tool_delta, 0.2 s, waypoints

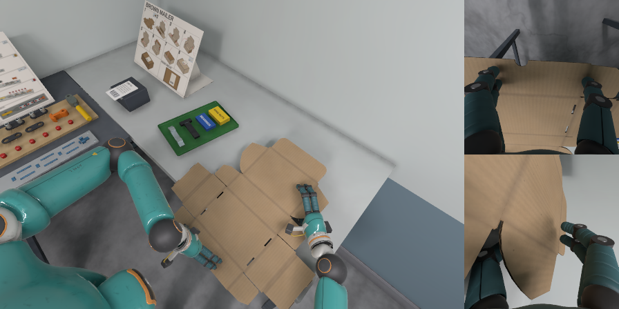R 231 696 364, -10 24 96, -1 -97 24, 60, tips 0 -39 146, 12 38 147, -12 38 146. L -83 768 234, 23 95 20, -68 1 73, 126, tips 0 76 145, 12 -74 147, -12 -74 147. Base. Camera 759, 2 80 61, 100 -2 0

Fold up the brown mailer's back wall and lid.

R500500500500500500501t500500500i500500500m500500500 L488499486501495500500t500500500 B500500500
